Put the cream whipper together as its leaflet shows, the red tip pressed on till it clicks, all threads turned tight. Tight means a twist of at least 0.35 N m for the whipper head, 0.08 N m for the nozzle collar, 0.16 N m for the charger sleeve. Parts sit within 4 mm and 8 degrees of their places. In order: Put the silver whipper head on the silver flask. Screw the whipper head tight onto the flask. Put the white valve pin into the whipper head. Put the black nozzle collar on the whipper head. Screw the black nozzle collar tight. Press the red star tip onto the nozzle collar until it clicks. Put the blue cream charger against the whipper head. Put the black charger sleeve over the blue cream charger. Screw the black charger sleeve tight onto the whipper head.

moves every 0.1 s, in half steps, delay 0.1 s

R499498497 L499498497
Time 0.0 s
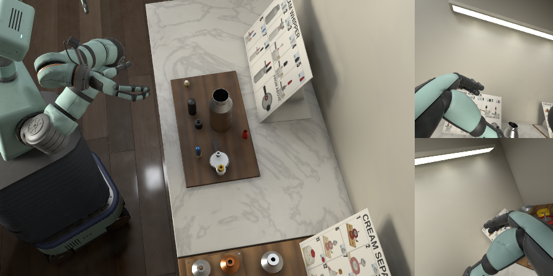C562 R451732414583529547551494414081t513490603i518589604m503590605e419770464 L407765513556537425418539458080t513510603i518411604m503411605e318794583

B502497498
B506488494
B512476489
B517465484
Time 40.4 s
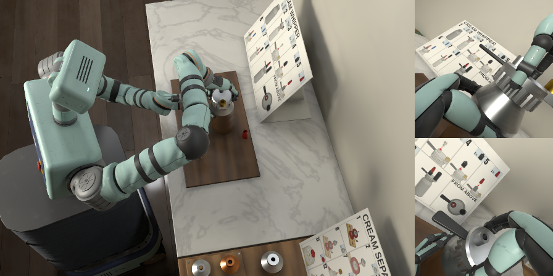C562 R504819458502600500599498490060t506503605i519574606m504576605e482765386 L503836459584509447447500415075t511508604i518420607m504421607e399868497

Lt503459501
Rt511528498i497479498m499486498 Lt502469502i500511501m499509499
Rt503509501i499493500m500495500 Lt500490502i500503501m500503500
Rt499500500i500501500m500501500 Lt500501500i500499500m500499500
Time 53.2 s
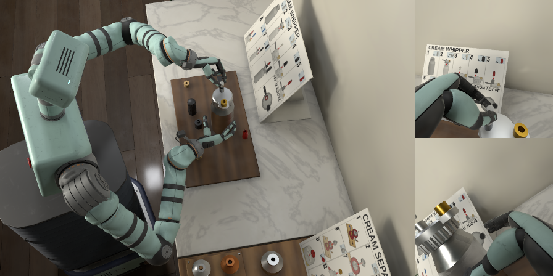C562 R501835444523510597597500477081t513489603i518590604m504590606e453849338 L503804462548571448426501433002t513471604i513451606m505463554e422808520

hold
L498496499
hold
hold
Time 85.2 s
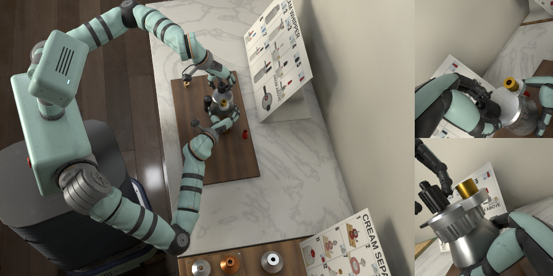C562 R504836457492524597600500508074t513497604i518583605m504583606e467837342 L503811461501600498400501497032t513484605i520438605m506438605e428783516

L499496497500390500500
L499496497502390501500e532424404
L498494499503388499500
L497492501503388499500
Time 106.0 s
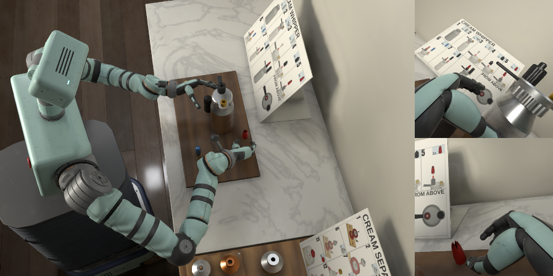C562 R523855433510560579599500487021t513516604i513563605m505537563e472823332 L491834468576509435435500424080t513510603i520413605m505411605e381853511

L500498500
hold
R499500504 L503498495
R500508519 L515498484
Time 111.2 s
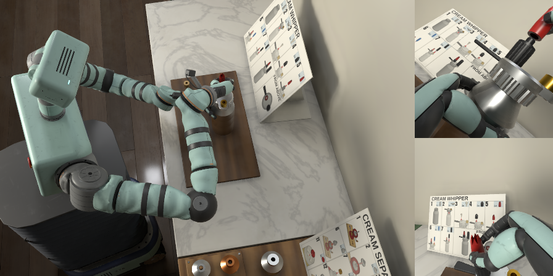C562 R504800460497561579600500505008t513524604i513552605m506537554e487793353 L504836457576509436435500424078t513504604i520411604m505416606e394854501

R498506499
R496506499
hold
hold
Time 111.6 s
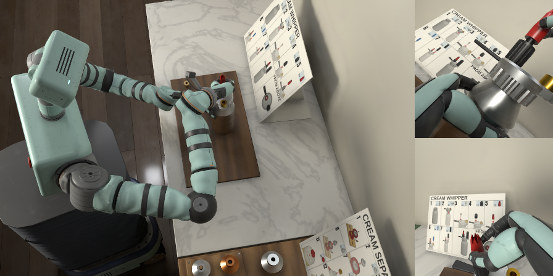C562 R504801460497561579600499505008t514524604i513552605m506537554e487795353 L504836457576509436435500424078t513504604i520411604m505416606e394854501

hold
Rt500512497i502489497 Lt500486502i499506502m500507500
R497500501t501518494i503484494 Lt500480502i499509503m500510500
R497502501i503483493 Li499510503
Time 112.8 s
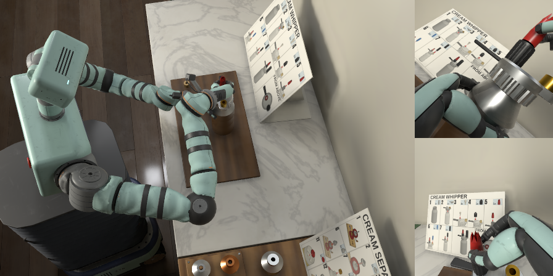C562 R505804460497561579600498505007t516525604i513552605m506538553e487796352 L504836457576509436435500424077t513503605i520412605m505416605e394854501

R497506501
R497500501t497517494
R499492502
R499490502
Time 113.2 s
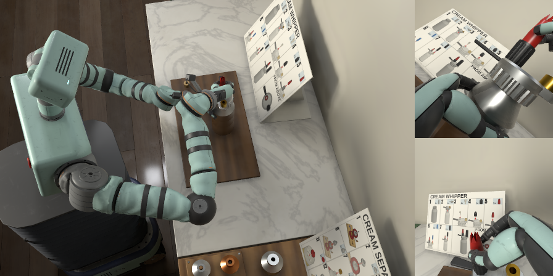C562 R505804460497561579600498505007t515525604i513552605m506538553e487797352 L504836457576509436435500424077t513503605i520412605m505416605e394854501

R497490501
hold
hold
hold
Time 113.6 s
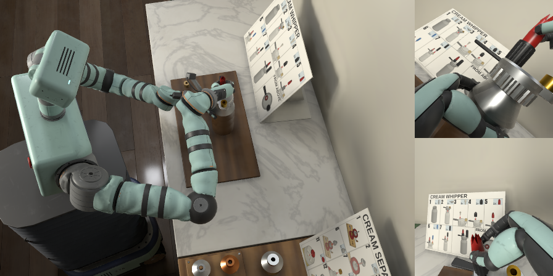C562 R505803460497561579600499504007t513525604i513552605m506538553e487796353 L504836457576509436435499424077t513504605i520412605m505416605e394854501

Rt500509498i502491497
R498498499t501500500i500499500
Rt501499500i500501500
Rt500499500i499502500
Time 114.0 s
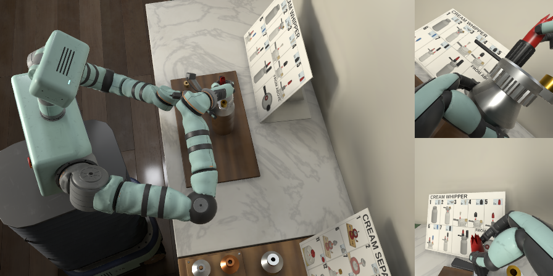C562 R505803460497561579600499504009t513524604i513552605m506538553e487796353 L504836457576509436435500424077t513503605i520412605m505416605e394854501

Rt500499500i500502500
R498494496t500498500i500503500
R498478482t500493500i500507500m500498503
R496460462t500494500i500507500m500499503
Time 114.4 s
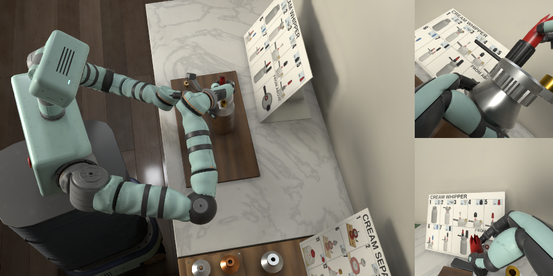C562 R505802459497561579600499505013t513522604i513555605m506538553e487796352 L504836457576509436435499424077t513504605i520412605m505416605e394854501

R494464439497496501500t500496500m500500505
R493482424496490499500m500500505
R489518419493484500500m500500505
R483554420490476501500m500500504
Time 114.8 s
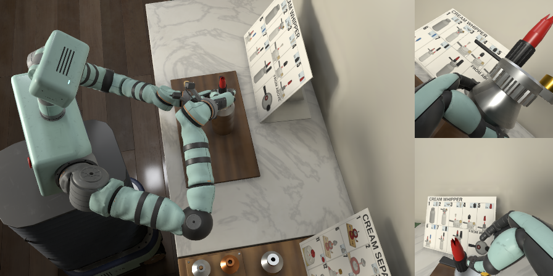C562 R504798446494563578600498509020t513517604i513561605m506537559e484791340 L504836457576509436435500424077t513504605i520412605m505416605e394854501

R482572426487470498500m500500503
R483578431485468497500
R481584437485466497500
R479586441485464497500
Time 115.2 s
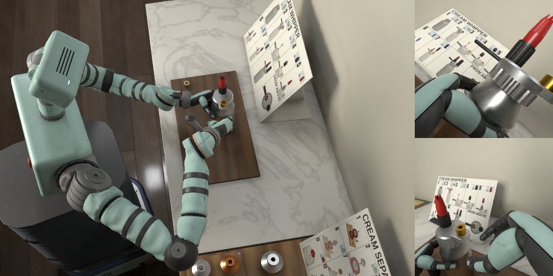C562 R500814429479570568595499531020t513517604i513562605m506537562e475792321 L504836457576509436435500424077t513504605i520412605m505416605e394854501

R478588445484466495500
R477588451487468494500
R475586462489472495500
R473578475491478496500
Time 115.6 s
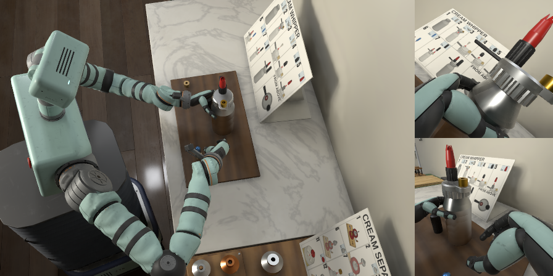C562 R495834417466577554585500553020t513517604i513562605m506537562e467793312 L504836457576509436435500424077t513504605i520412605m505416605e394854501

R470560495493486496500
R473538511495492497500
R482518512
hold
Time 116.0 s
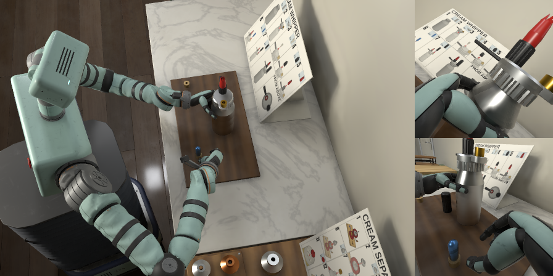C562 R490846417463580548579500561020t513517604i513562605m506537562e466799311 L504836457576509436435500424077t513504605i520412605m505416605e394854501

hold
hold
R490506512
R482514524
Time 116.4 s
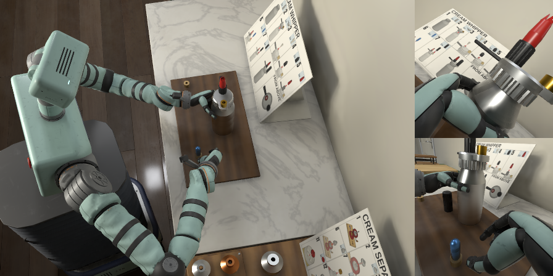C562 R490847417464580547579500561020t513517604i513562605m506537562e467800311 L504836457576509436435500424077t513504605i520412605m505416605e394854501

R477516528
R478514526 L497496501
R482510524e510520518
R486508517
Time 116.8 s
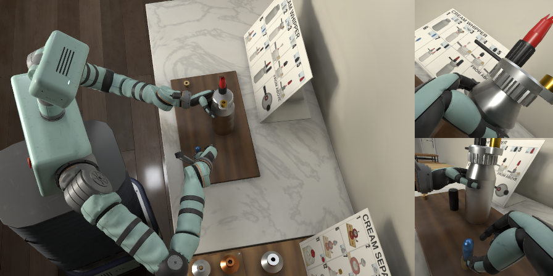C562 R486851423463580547579500561020t513517604i513562605m506537562e468806315 L504836457576509436435500424077t513504605i520412605m505416605e394854501

R487506513
R490502508
R494500506
R496498502
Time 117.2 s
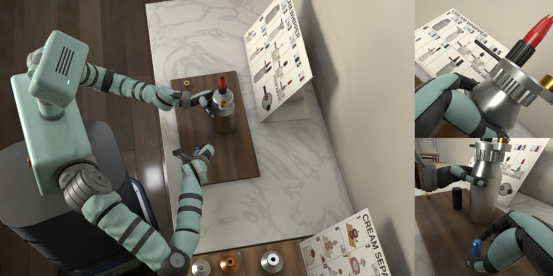C562 R484852425463580547579500561020t513517604i513562605m506537562e469809317 L504836457576509436435499424077t513504605i520412605m505416605e394854501

Lt501480501i500508502m500510500
hold
Rt500503500i500497500 Lt501482502i500507502m500509500
Rt500505500i500495500 Lt501484502i500506502m500507500
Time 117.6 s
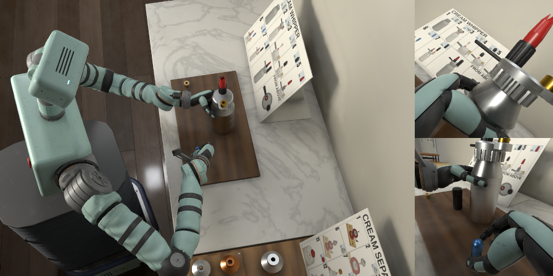C562 R484852425463580547579500561020t513517604i513562605m506537562e469809317 L504836457576509436435500424077t513504604i520411604m505417606e394854501

Ri500495500 Lt501486502i500505501m500506500
Rt500504500i500495500 Lt501487502i500504501m500505500
Rt500504500i500495500 Lt501488502i500503501
Rt500504500i500495500 Lt501489502m500504500
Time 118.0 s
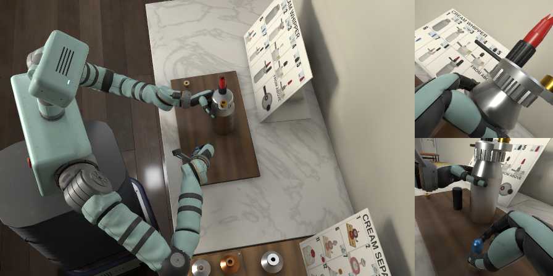C562 R484852425463580547579500561012t513522604i513556606m506537562e469809317 L504836457576509436435500424078t513505604i520411604m505417605e394854501

Rt499504500i500494500
Rt499504500i500494500 Lt501490502i500503501
Rt500501499i500497499
Rt501505499i501494498m500500499
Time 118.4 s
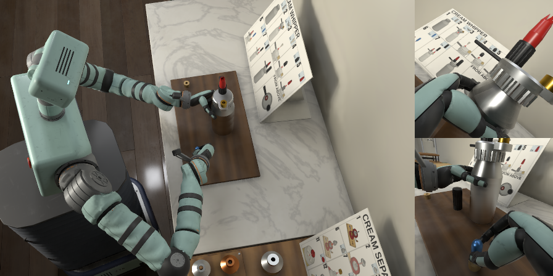C562 R484852425463580547579500561007t513524605i513552606m506537562e469809317 L504836457576509436435500424078t513505605i520411604m505416605e394854501

R497494501t501509498i501492497m500500497
R497476501t501509498
R499452502t501510497i502492497m500500497 Li500502501
R503430507500506500500m500500497 Lt500491502m500504501
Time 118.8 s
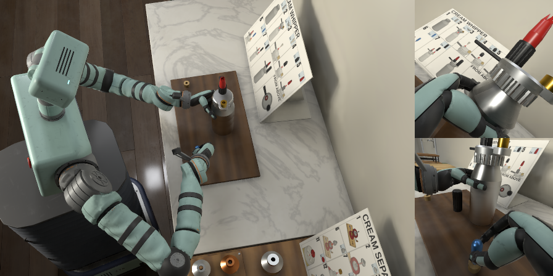C562 R484849425464580547579500561006t513525605i513551605m506537560e469808317 L504836457576509436435500424079t513505605i520411604m505416605e394854501

R510416511500514500500
R515408517500522500500t501508498i501491498m500500497
R517406521500528500500
R520406525500532500500
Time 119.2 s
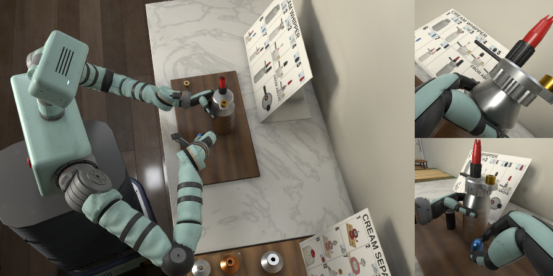C562 R487831428470580552586500550006t513526604i514551606m506537556e472800319 L504836457576509436435500424079t513505605i520411604m505415606e394854501

R523406527500534500500i501491497m500500498
R525408531501532498500
R527410532501532498500
R530414534500530500500m500501498
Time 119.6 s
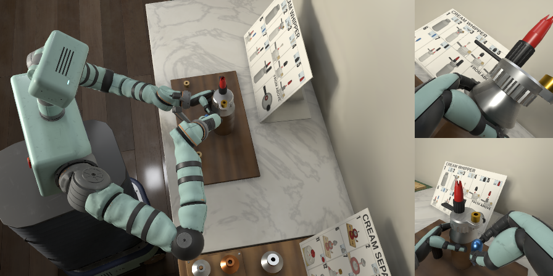C562 R493812434483580558596500528006t513525604i513551606m506537554e479791327 L504836457576509436435500424079t513505605i520411604m505415606e394854501

R533418538500528500500
R536434543500522500500
R538456541501516498500
R530488531501510498500
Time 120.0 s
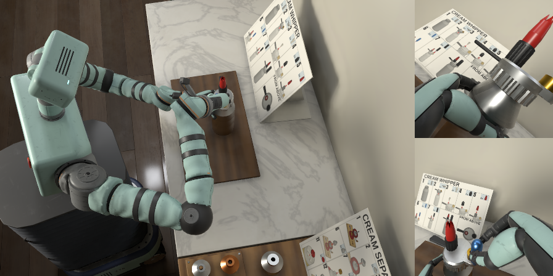C562 R501796443494580560600501509007t513525604i513551606m506538553e484782341 L504836457576509436435500424079t513505605i520411604m505415606e394854501

R517514521501506498500
R506514509
hold
hold
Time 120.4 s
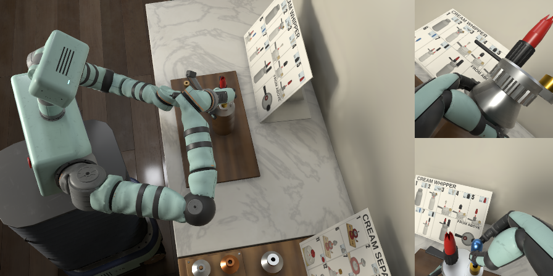C562 R505798447497580560600500505007t513525604i513551606m506538553e486782347 L504836457576509436435500424079t513505605i520411604m505415606e394854501

hold
R500502500
R503506499499500502500
R501506498
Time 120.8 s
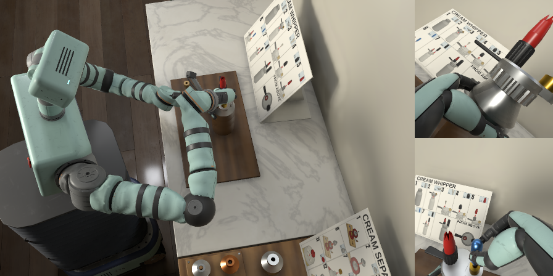C562 R506798447497580560600500505007t513525604i513551606m506538553e486783347 L504836457576509436435500424079t513505605i520411604m505415606e394854501

R498506499
R497506501
R497504501
R497502501
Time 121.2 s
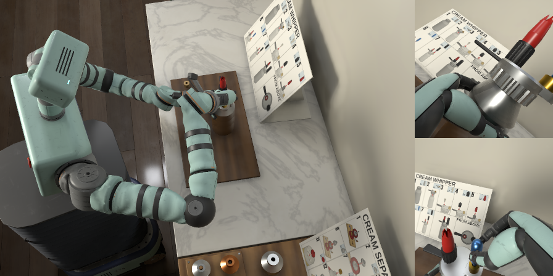C562 R506800447496580560600501505007t513525604i513551606m506538553e486784347 L504836457576509436435500424079t513505605i520411604m505415606e394854501

hold
hold
hold
R497500501
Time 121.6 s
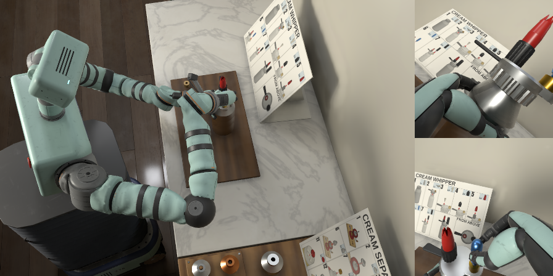C562 R506801447496580560600501505007t513525604i513551606m506538553e486784347 L504836457576509436435500424079t513505605i520411604m505415606e394854501

R497506501
R497506501 Lt501492501i500504501m500505500
R497504501
hold
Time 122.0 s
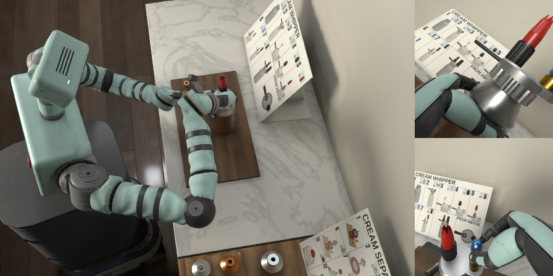C562 R506802447496580560600501505007t513525604i513551606m506538553e486785347 L504836457576509436435500424078t513504605i520412605m505415606e394854501

hold
hold
Rt501504499i501496499 Lt500496500i500501500m500503500
Rt501500500i500499500 Lt500501500i500500501m500500501
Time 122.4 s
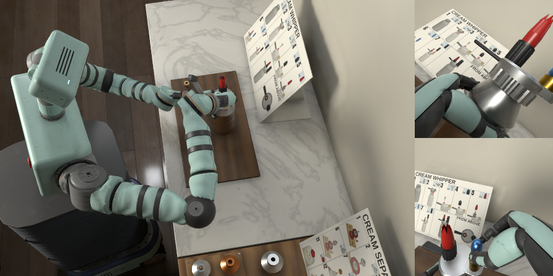C562 R506803447496580560600501505007t513525604i513551606m506538553e486785347 L504836457576509436436500424077t513504605i520413605m505415606e394854501

Rt500499500i500501500 Li500499500m500499500
Rt500498500i500502500 Lt500502500i500498500m500498500
Rt500498500i500502500 Lt500501500i500498500m500498500
R497496498t500497500i500503500 Lt500502500i500498499m500498500
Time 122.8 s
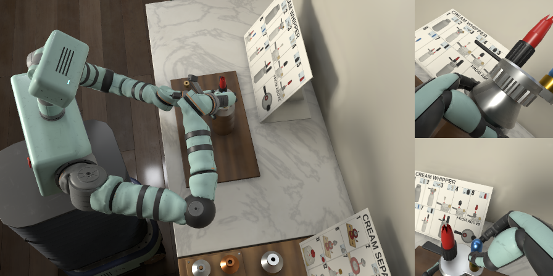C562 R506803447496580560600501505010t514523605i514553606m506538553e486785347 L504836457576509436435500424080t513507604i520410604m505413606e394854501

R498482489t499493500i499509500m500499504 Lt500502499
R500468478t499495500m500498506 L497496501
R500458471m500498506 L487496508
R498454470m499500505 L476494518t501499501
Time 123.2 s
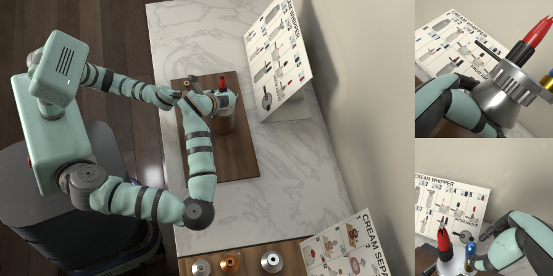C562 R506799444496580560600501505018t513518605i513561606m506536557e486783344 L503836457576509436435500424080t513510603i520409603m505412606e394854501

R497470483m499501504 L464492529t501500501
R496488495 L457492536t500501500i500501501m500499500
Rm500500502 L457494536e462494540
L463494531i500502501m500499499
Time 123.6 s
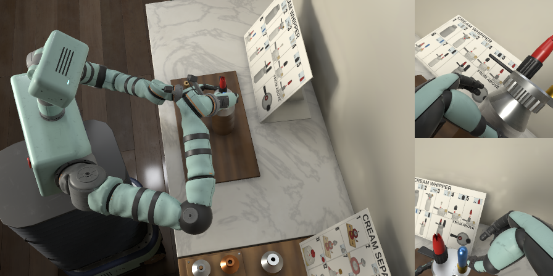C562 R506794440496580560600501505020t513517605i513562606m505537561e484780341 L496835464576509436436500424080t513509604i520409603m505412606e387855506

L477494516
Lt500501500
hold
hold
